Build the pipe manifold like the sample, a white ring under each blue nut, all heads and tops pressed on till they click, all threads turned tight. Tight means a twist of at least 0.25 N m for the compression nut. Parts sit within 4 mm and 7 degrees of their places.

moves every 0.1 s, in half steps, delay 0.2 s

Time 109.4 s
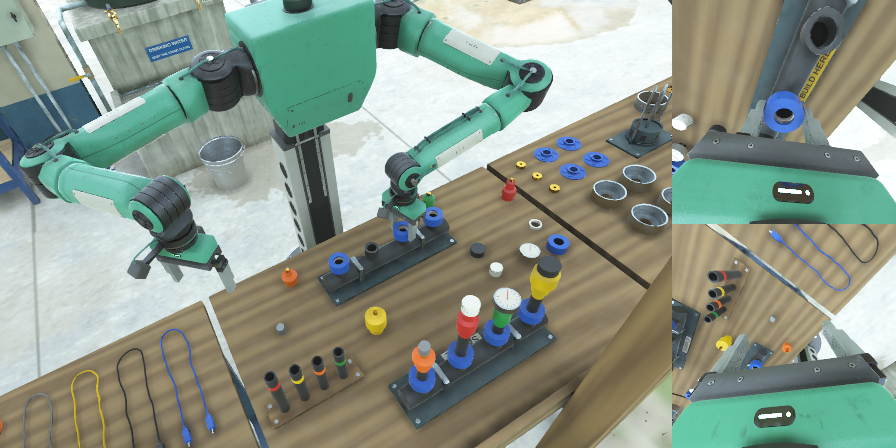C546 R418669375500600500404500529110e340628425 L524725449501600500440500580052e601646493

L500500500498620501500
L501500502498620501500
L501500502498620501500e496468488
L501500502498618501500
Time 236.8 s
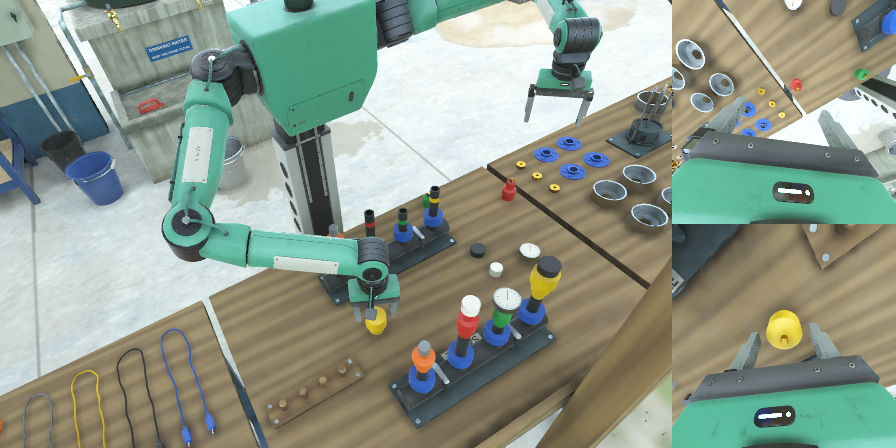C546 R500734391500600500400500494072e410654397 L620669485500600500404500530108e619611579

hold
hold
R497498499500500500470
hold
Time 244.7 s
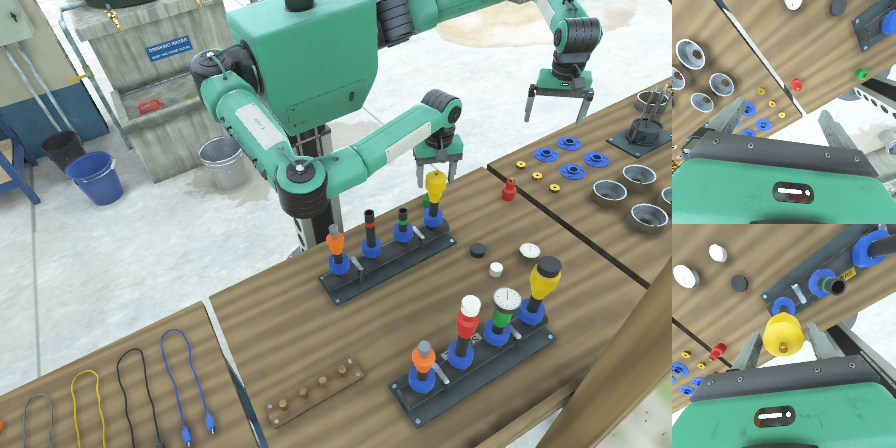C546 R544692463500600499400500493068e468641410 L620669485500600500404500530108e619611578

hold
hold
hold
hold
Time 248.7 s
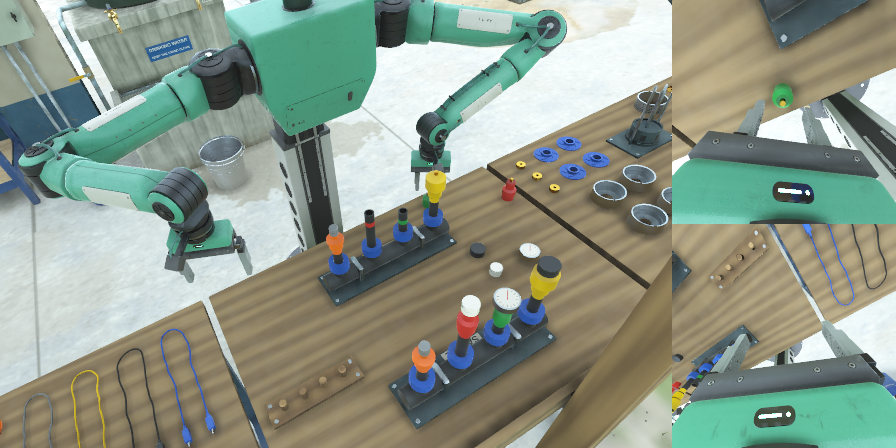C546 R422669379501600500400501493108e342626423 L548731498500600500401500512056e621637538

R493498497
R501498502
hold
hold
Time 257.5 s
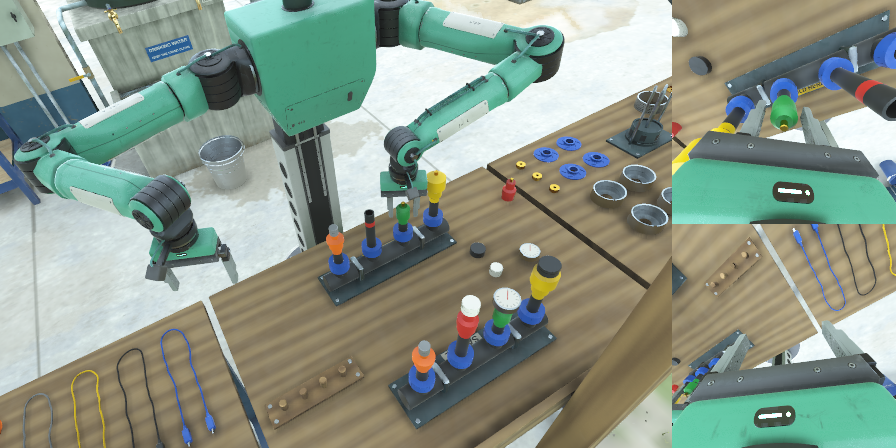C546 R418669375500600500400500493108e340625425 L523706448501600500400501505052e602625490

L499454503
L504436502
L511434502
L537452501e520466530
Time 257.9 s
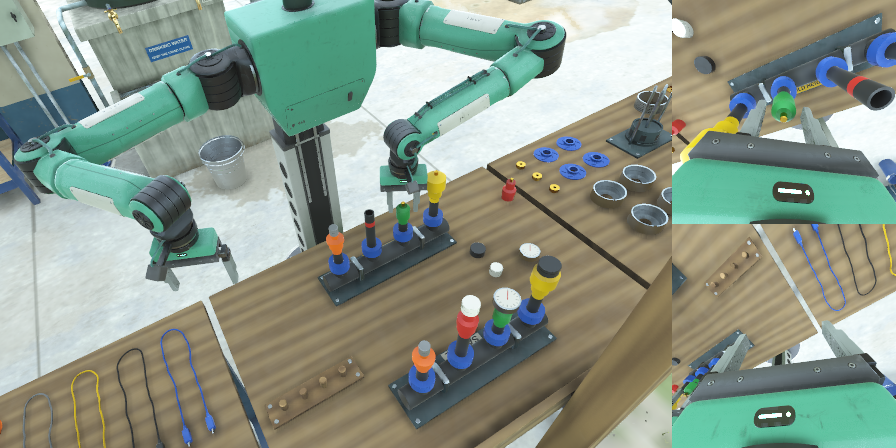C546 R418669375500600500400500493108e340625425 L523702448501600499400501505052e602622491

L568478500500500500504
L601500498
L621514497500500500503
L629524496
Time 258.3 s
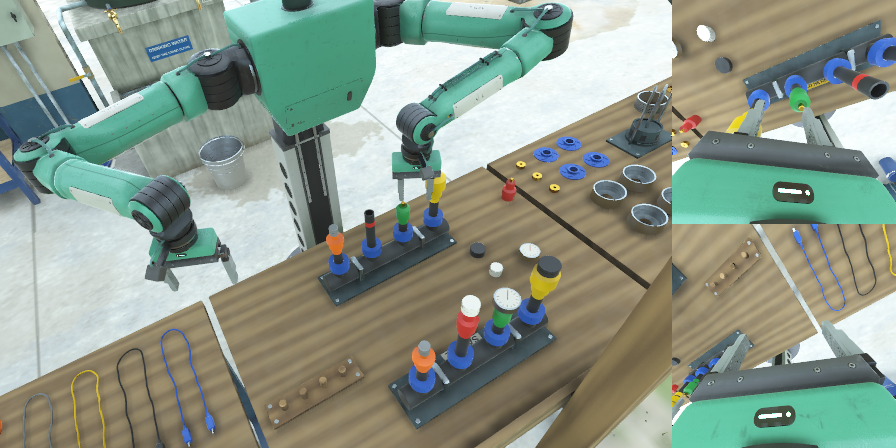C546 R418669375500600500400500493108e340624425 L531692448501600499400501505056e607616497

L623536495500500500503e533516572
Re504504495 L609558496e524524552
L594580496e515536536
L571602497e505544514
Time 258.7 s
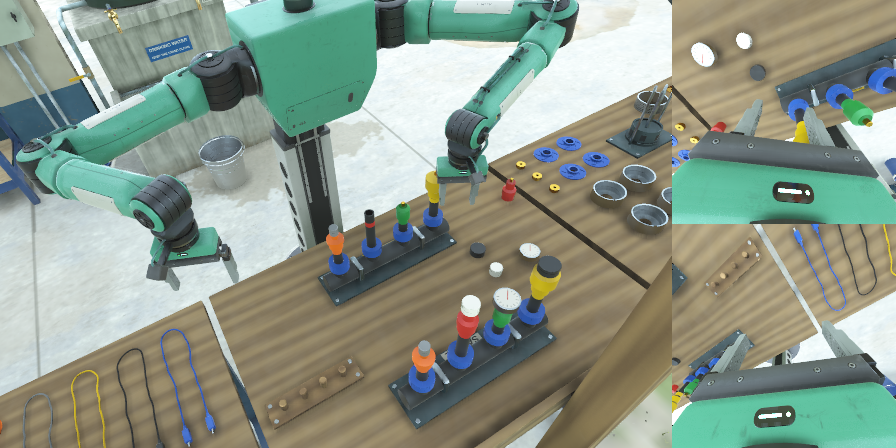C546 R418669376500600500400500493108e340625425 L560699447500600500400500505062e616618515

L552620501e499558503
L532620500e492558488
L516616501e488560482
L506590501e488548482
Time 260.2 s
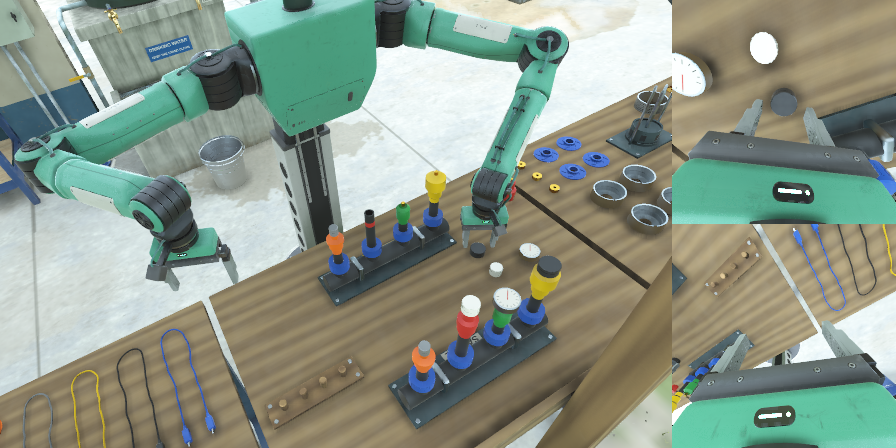C546 R418669375500600500400500493108e340625425 L575738446501600500400501505062e615638516

L500512500
L502526499
L501534502
L501530502
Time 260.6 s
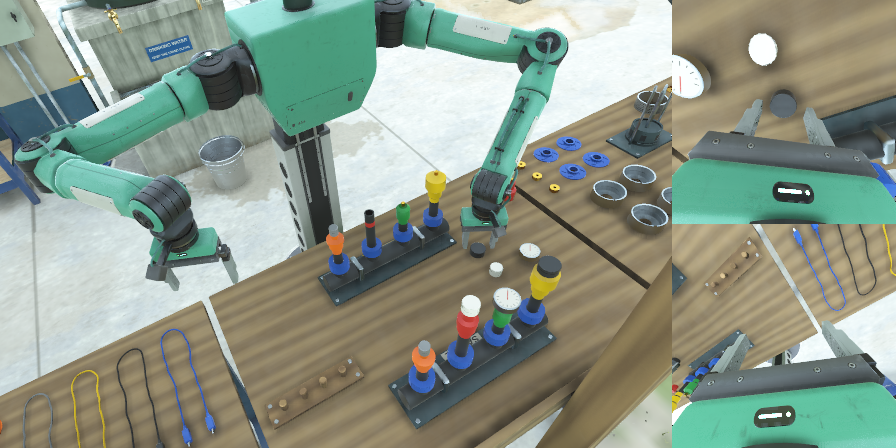C546 R418669375500600500400500493108e340625425 L575740445501600500400501505062e615638516

L501518502
hold
hold
L499498503500500500470
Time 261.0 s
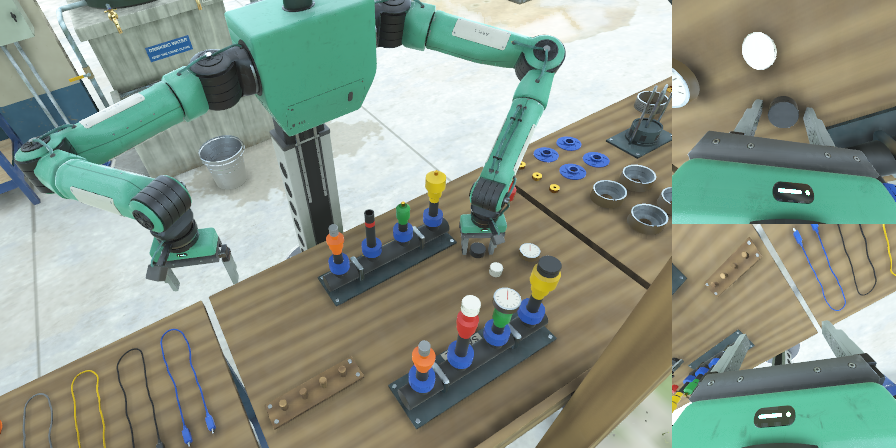C546 R418669375500600500400500493108e340625425 L576746445501600500400501505062e614642515

hold
hold
L501498502
hold
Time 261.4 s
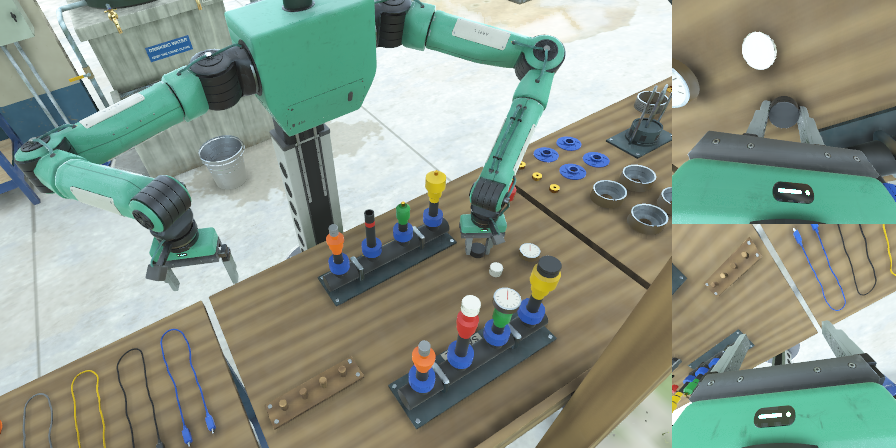C546 R418669375500600500400500493108e340625425 L575745445501600500400501505041e614642515

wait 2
L499478503
L499454503
L499424503500498500500e511460509
L499404506e514446513
L495386506501498502500
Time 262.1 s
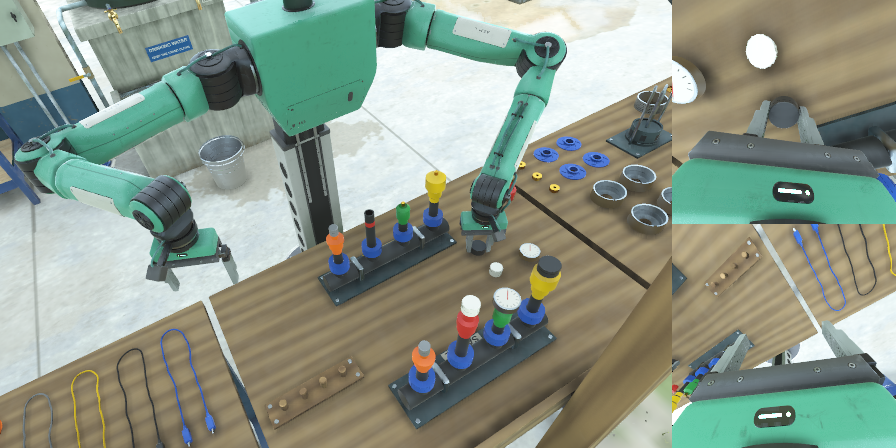C546 R418669375500600500400500493108e340625425 L575741445501600500400501505041e615640516

L491380508501496502500
L485378510500496500500
Re504500495 L482380512500496500500e506444515
L474382515e504444512
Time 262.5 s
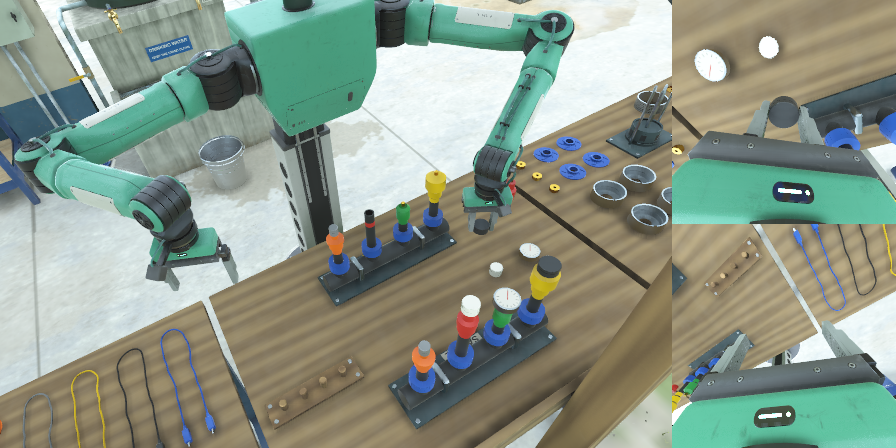C546 R418669375500600500400500493108e340625425 L574718446500600500400500503041e618628520

L465386519500496500500e500448507
L452392528e498450504
L441400534501496502500
L429414542
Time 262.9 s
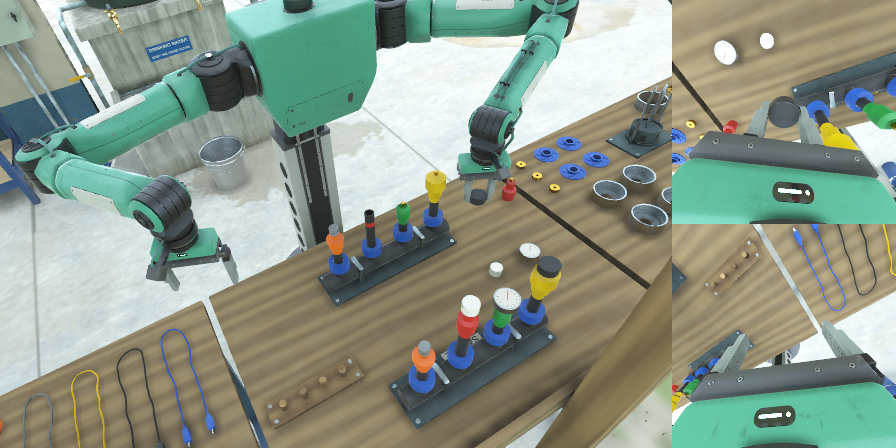C546 R418669375500600500400500493108e340625425 L569693449500600499400500500041e619617524

L423426543503498501500
L428444540502498499500
L442466532
L466498521
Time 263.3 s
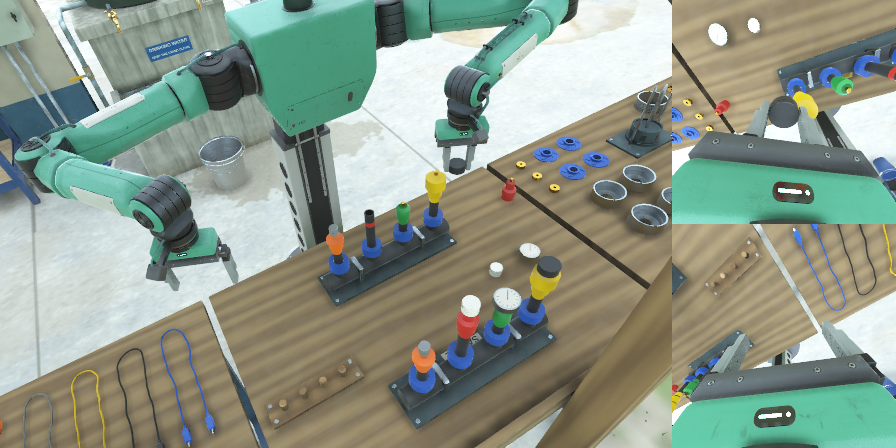C546 R418669376500600500400500493108e340625425 L554674457500600500400500498041e618607523

L487520509e496502488
L498520504e502506496
Le502504499
L501500504
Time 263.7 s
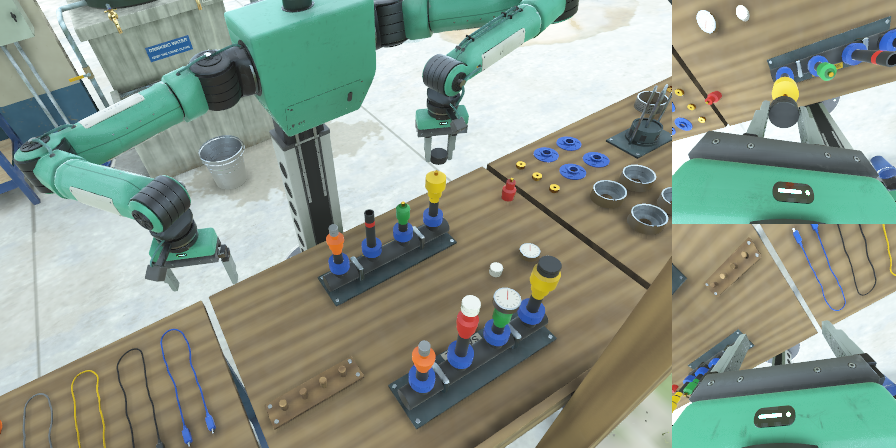C546 R418669375500600500400500493108e340624425 L546672461500600500400500497041e616605519

hold
hold
hold
L502500503
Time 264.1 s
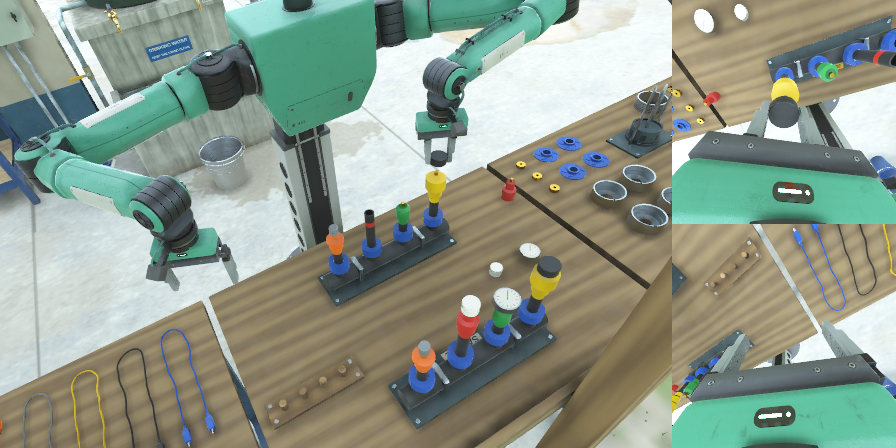C546 R418669375500600500400500493108e340624425 L546673461500600500400500497041e616606519

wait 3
L498514504
L497528502
L497532502
L498528501
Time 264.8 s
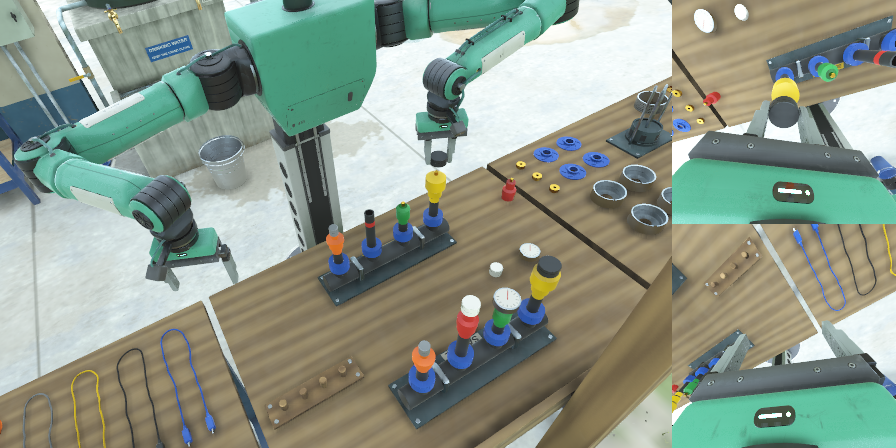C546 R418669375500600500400500493108e340624425 L546675461500600500400500497041e616606519

L499524503498500501500
L501520504
L501510504
hold
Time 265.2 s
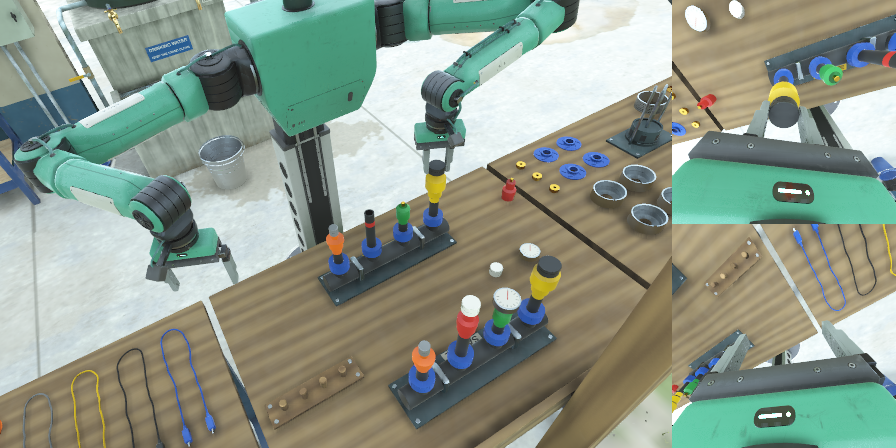C546 R418669375500600500400500493108e340624425 L545681460500600500400500497041e616610518

hold
L499508503
L499518503
L501522502
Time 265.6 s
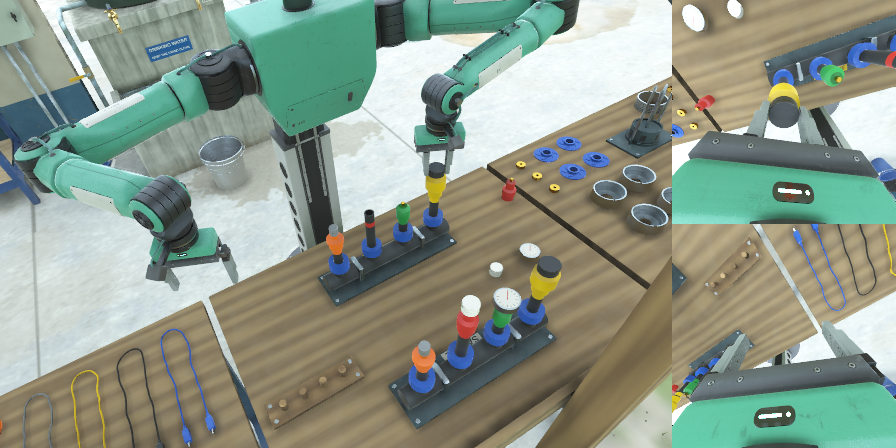C546 R418669375500600500400500493108e340624425 L545683461500600500400500497041e617611518

L501528504
L501530504
hold
hold
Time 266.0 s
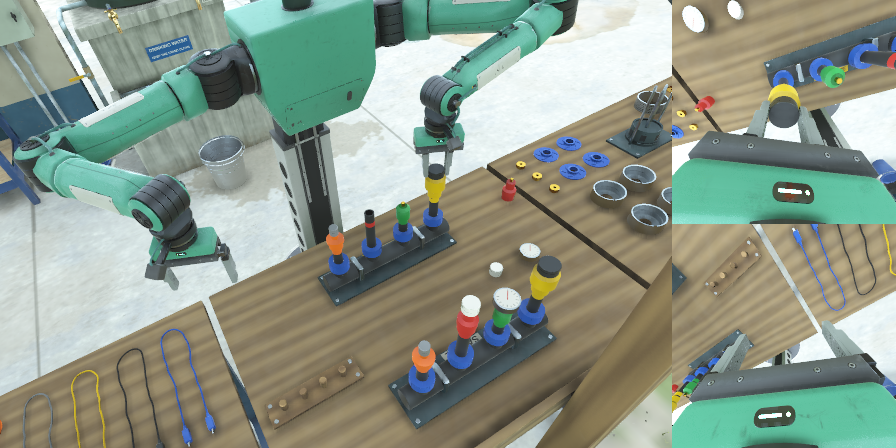C546 R418669376500600500400500493108e340624425 L545684461501600499400501497041e617612517

hold
L501514504e502500499
L501502504500500500500
L499500503
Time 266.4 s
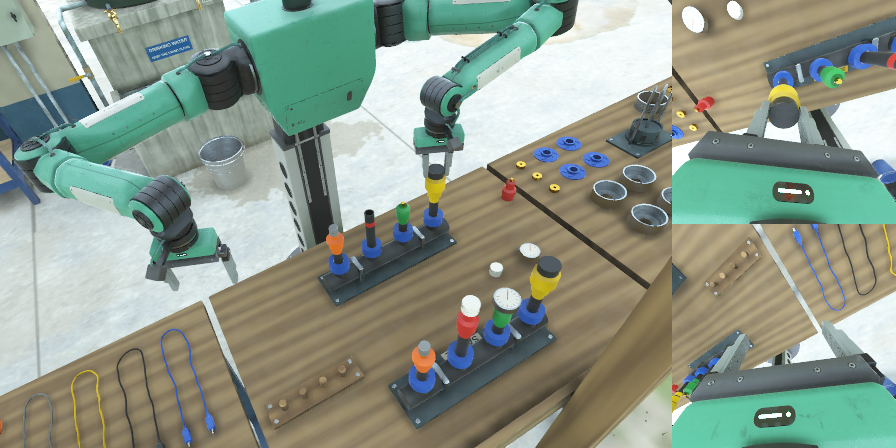C546 R418669376500600500400500493108e340624425 L545684460501600499400501497041e616612517

L499498503500500500517
hold
hold
hold
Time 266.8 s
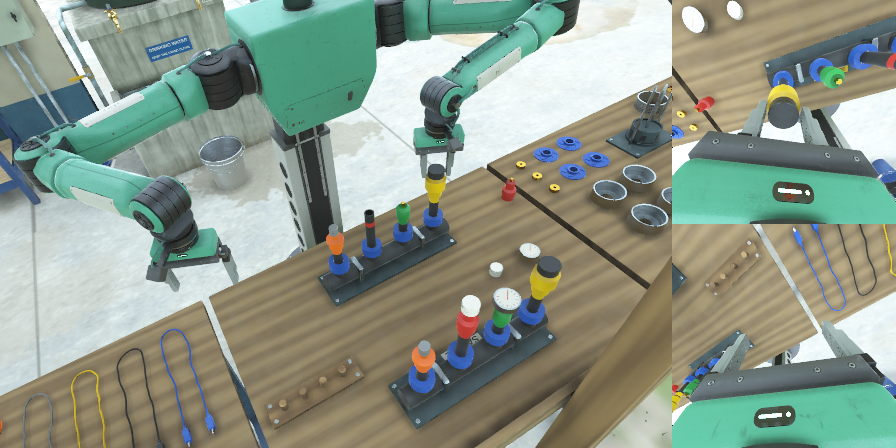C546 R418669375500600500400500493108e340624425 L545684460501600499400501497058e616611517

hold
hold
hold
hold
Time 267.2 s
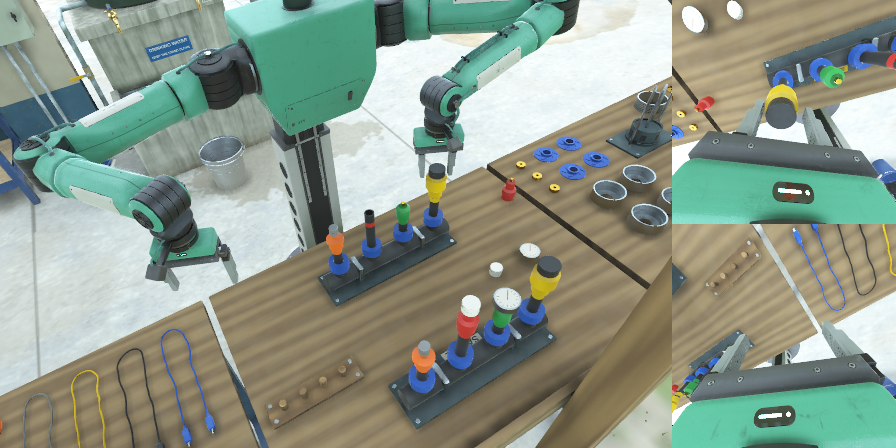C546 R418669375500600500400500493108e340624425 L545684460501600499400501497058e616611517

hold
hold
hold
hold
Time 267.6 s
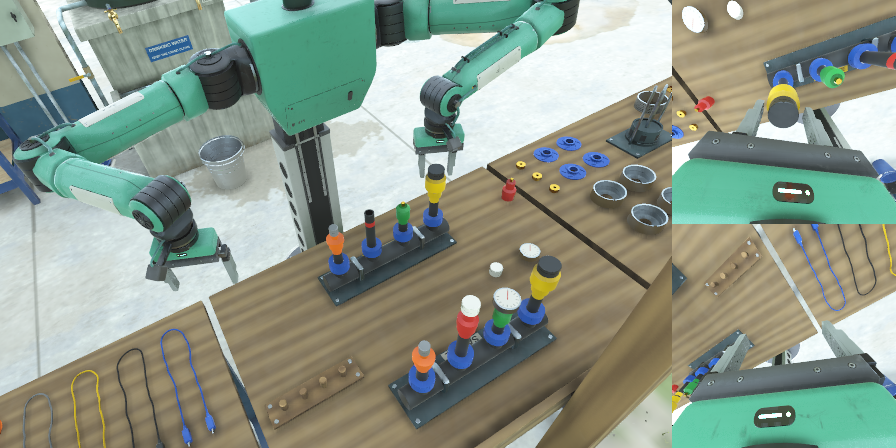C546 R418669375500600500400500493108e340624425 L545684460501600499400501497058e616611517

hold
hold
hold
hold
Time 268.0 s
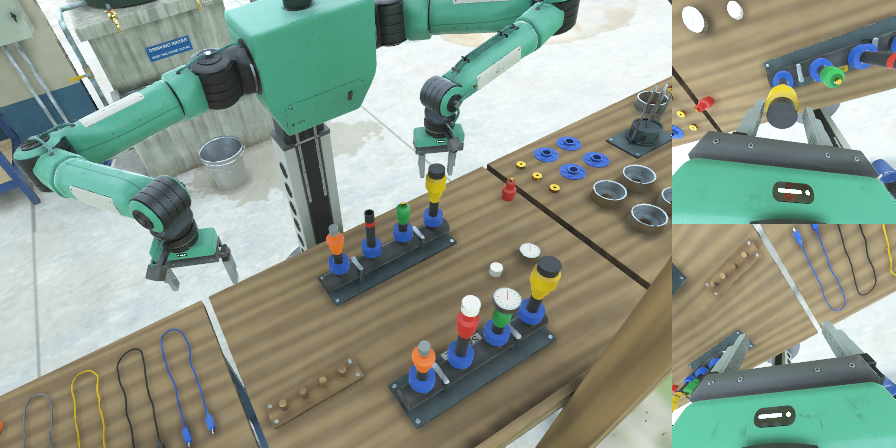C546 R418669375500600500400500493108e340624425 L545684460501600499400501497058e616611517

hold
L501496504
L501480504
L504458502
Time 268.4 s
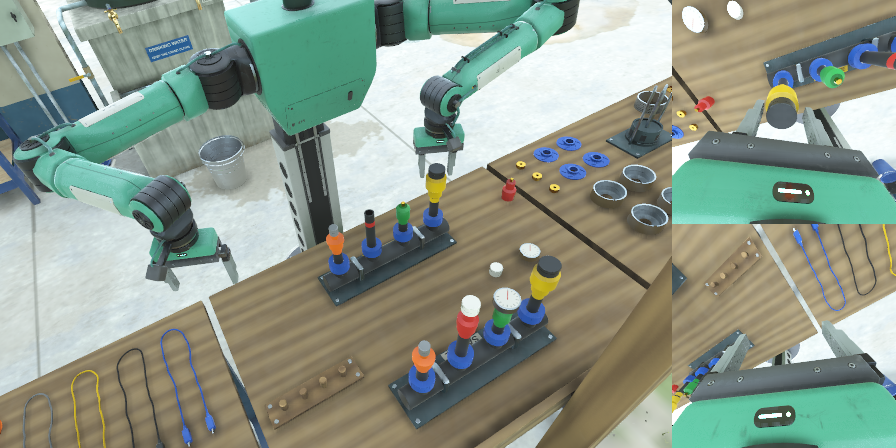C546 R418669375500600500400500493108e340624425 L545684460501600499400501497058e616611517

L513446498
L526446492500498500503
L550474485
L575506475500498500503
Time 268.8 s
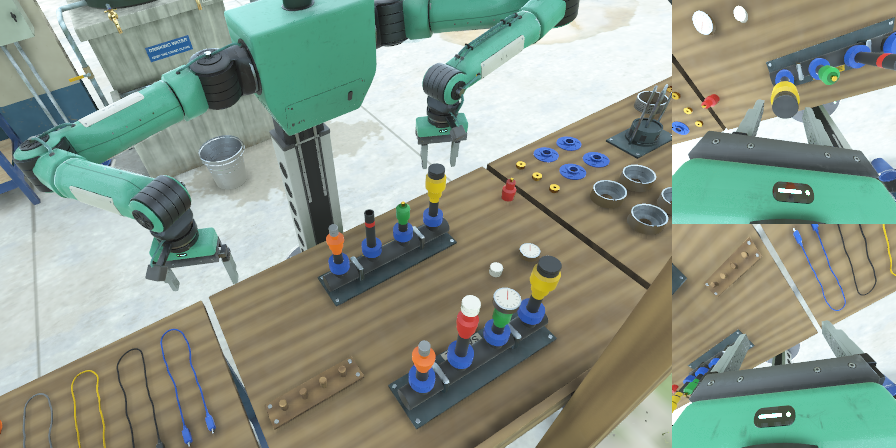C546 R418669375500600500400500493108e340624425 L547675460501600499400501497058e617608519

L593540470500498500500e514526534
L601558467498496501503e510528529
L601568467500496500500
L600568465499496498504
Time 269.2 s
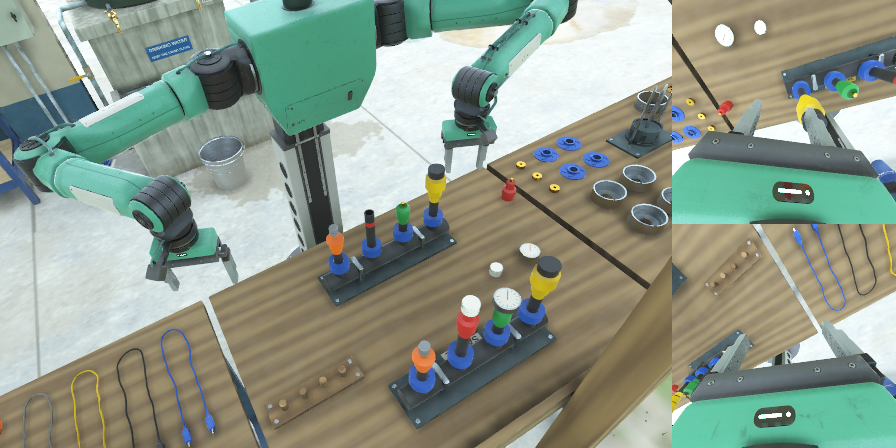C546 R418669375500600500400500493108e340624425 L560676455500600499400500496064e619609526

L595572466499496498500
L595576469500496500500
L591582469500496500500
L586588470499496498500e495536479
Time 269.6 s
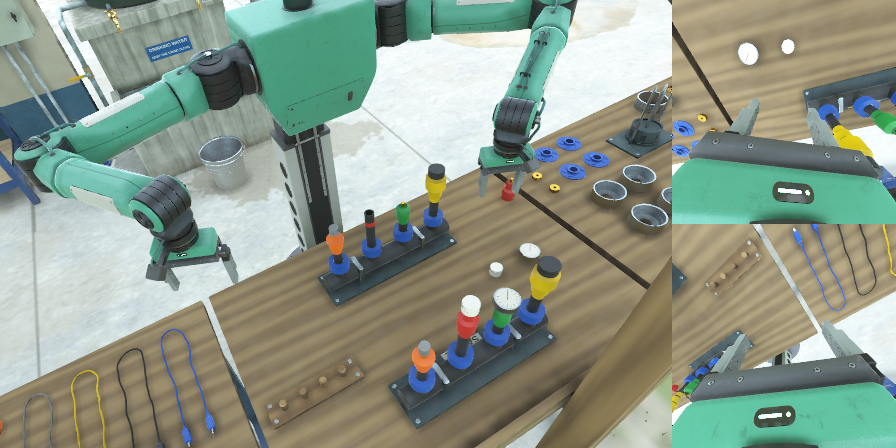C546 R418669375500600500400500493108e340624425 L584693446500600500400500492071e621616530

L574596473499496498500e493538476
L562602477497496499500e490544468
L546608483
L531604488500498500500
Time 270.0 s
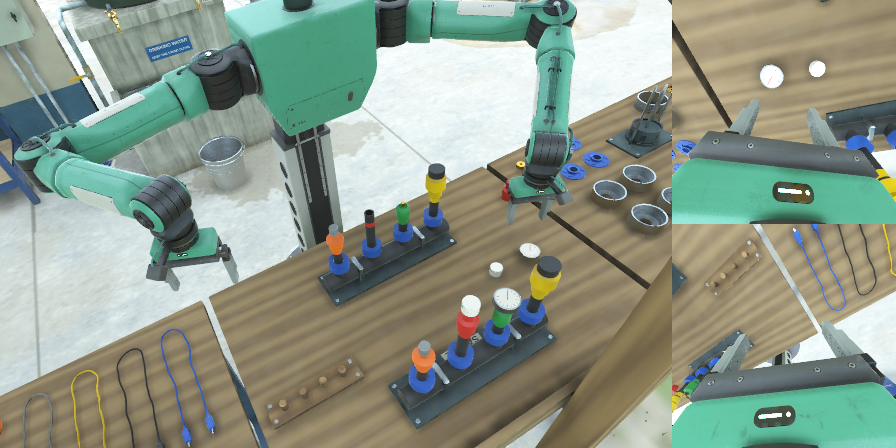C546 R418669375500600500400500493108e340624425 L600710441500600500401500490071e620624527

L515584494500498500500
L504558499
L499528503
hold
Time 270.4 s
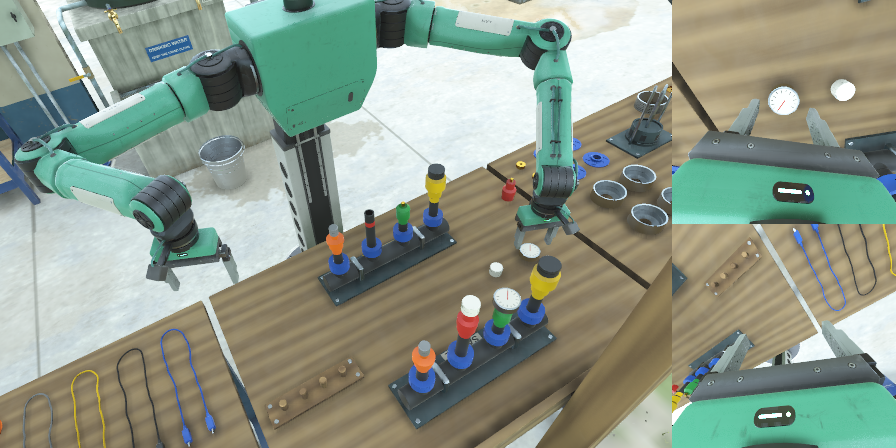C546 R418669375500600500400500493108e340625425 L608733438499600501401499488071e618635521

L498498501
hold
hold
hold
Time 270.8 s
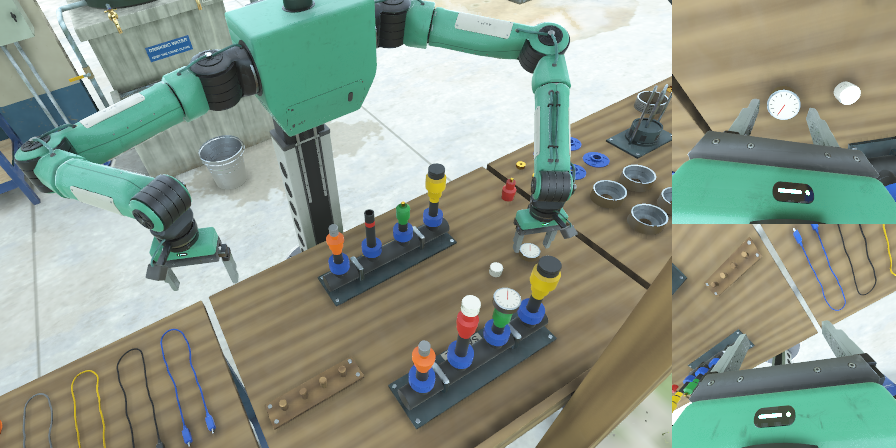C546 R418669376500600500400500493108e340625425 L608735438500600500401500488071e617637520

hold
hold
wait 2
L499512503
L499526503
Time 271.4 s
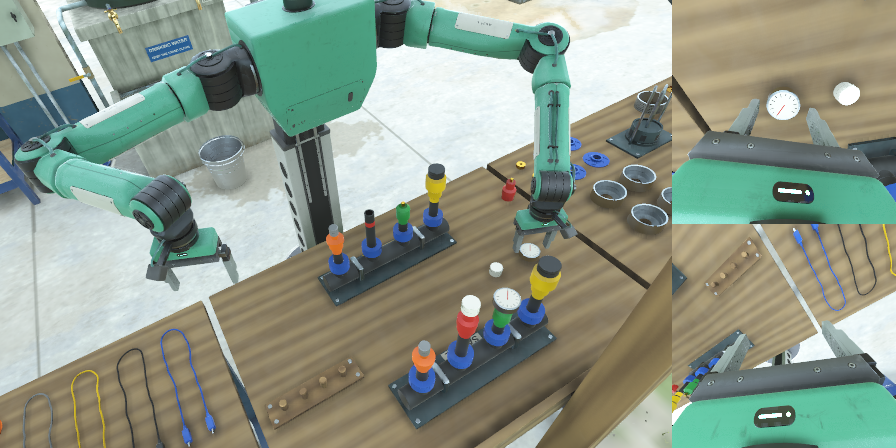C546 R418669375500600500400500493108e340625425 L607735438500600500401500488071e617637520

L499534503e491514484
L500530500
L500516500
hold
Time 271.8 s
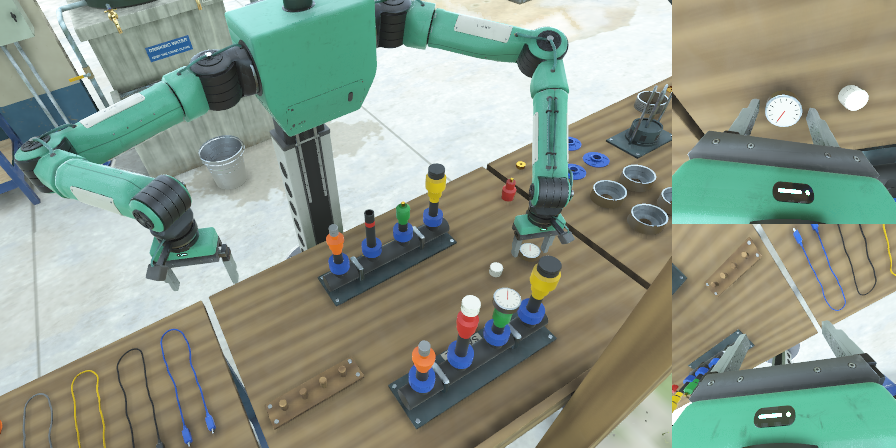C546 R418669375500600500400500493108e340625425 L608741438500600500401500488071e616639519

hold
L499498503500500500471
hold
hold
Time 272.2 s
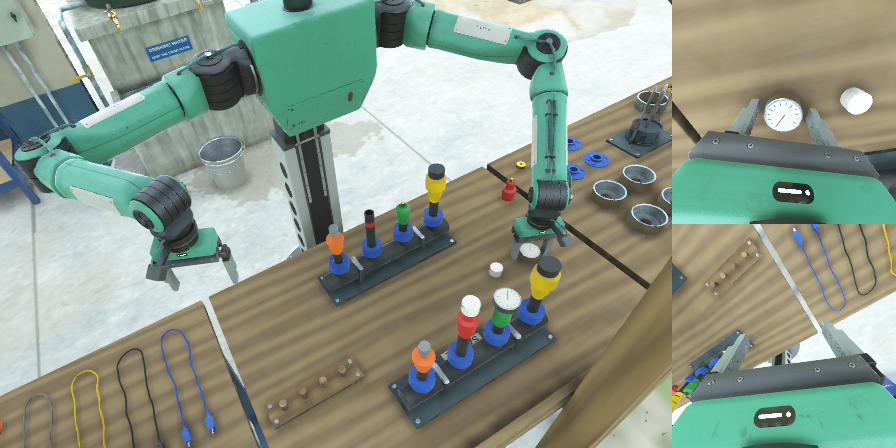C546 R418669375500600500400500493108e340624425 L608742438500600500401500488070e616640518

hold
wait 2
L499478503
L498452504
L486420505
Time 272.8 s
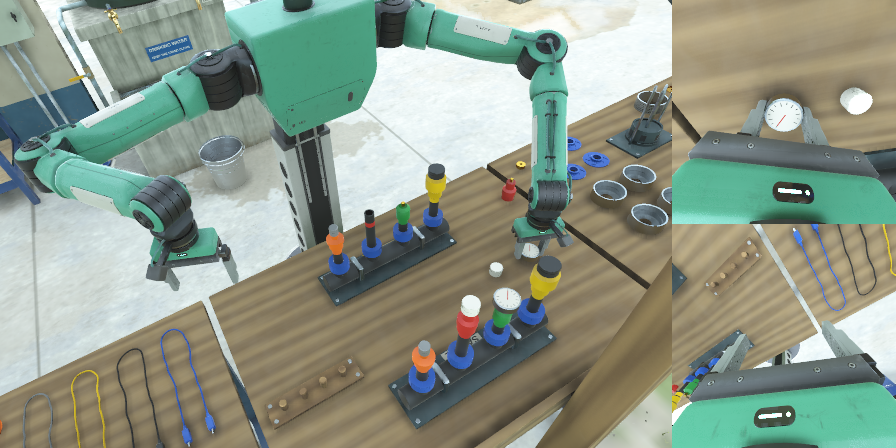C546 R418669375500600500400500493108e340624425 L607742438500600500401500488051e616640518

L470398506
L452390508e510448515
L435394511500500500500e506444505
L420402511
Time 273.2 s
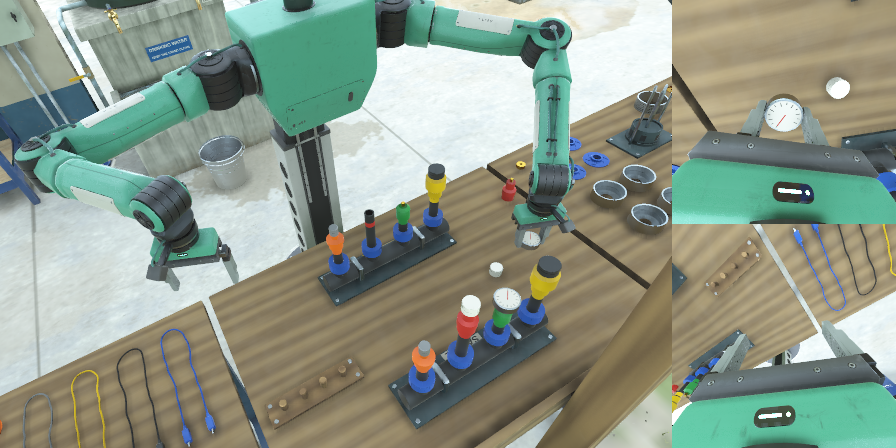C546 R418669375500600500400500493108e340624425 L604727438500600500401500488051e618633522

L410412514
L402418516501502502500
L395426517
L392432516e487468463
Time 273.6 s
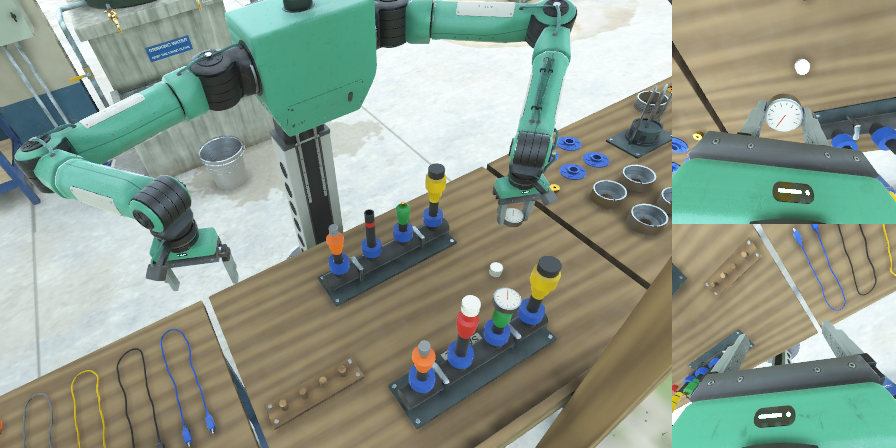C546 R418669375500600500400500493108e340625425 L589707440500600499401500488051e619623524

Re504502495 L390434517500502500500e483464458
L389436516
L389440518
L390434517
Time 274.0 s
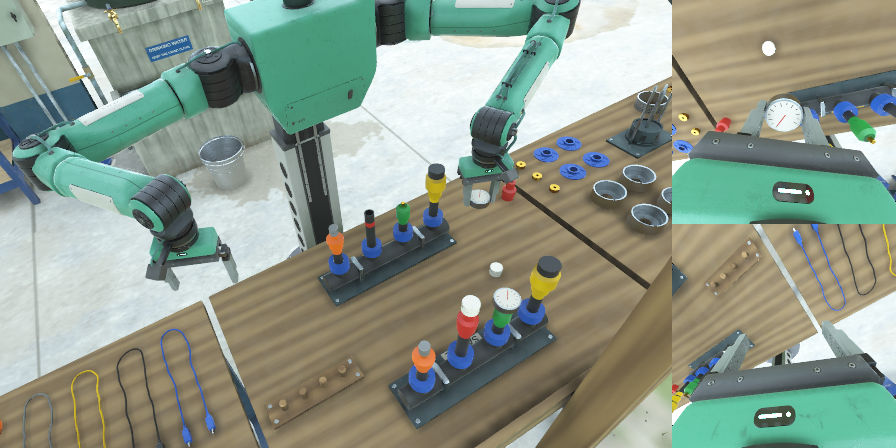C546 R418669375500600500400500493108e340623425 L566692443500600499401500489051e617615518

L392440519
L393450518501502502500e460466435
L398466517
L419496512
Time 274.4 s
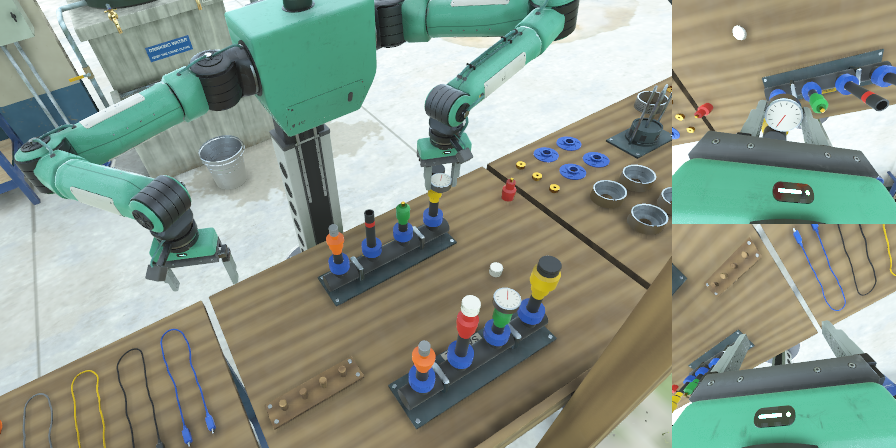C546 R418669375500600500400500493108e340625425 L542679446500600499401500489051e611609507

L445526511
L472544509
L492542506
L499526503
